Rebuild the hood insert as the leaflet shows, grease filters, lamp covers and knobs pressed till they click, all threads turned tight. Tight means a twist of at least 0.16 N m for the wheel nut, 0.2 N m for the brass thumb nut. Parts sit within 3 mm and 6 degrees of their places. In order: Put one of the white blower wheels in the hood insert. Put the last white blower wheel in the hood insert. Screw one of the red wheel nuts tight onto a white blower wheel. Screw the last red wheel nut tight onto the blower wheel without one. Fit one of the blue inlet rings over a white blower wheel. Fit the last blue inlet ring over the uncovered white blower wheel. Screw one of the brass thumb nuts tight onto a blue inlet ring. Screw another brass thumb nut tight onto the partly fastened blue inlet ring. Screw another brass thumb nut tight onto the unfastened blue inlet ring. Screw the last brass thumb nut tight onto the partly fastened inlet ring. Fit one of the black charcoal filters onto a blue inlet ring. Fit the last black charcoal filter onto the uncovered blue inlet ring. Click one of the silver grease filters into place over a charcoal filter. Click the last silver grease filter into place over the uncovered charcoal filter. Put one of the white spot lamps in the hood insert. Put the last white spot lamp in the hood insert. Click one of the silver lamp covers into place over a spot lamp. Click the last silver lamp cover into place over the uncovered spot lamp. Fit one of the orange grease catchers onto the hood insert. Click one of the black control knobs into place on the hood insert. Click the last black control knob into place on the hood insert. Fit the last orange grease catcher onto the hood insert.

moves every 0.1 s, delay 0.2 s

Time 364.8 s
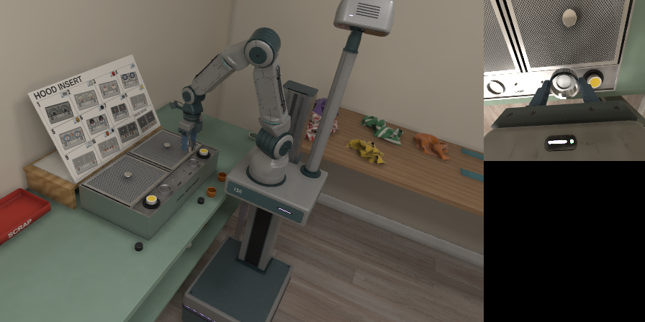C534 R478703558500600501541499591057e532583525

R479500434499499500500
R480501434
R481502434
R482504434e497517466
R483506437e496520465
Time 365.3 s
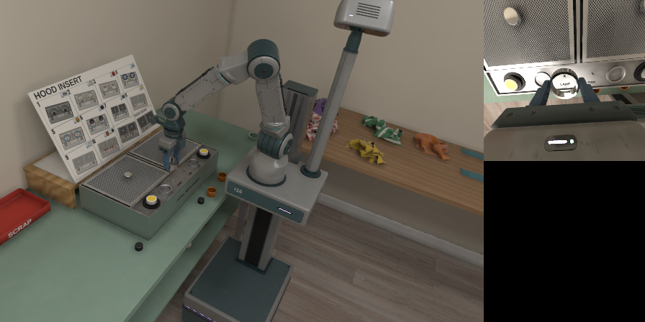C534 R466704523500600501540500592057e532588509

R485510446
R488513457
R493516475
R497516490
R499510499499500500500
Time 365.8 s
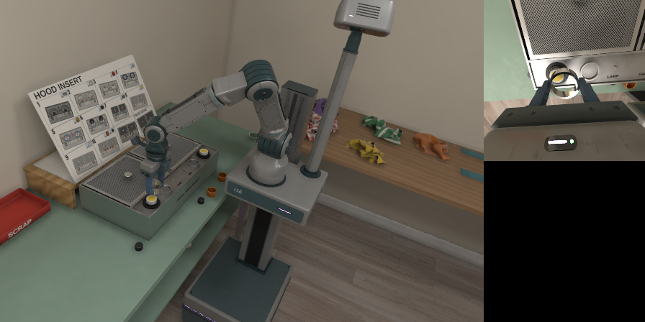C534 R459709495500600500540500592057e529598494

hold
hold
hold
R500501501
R499502501
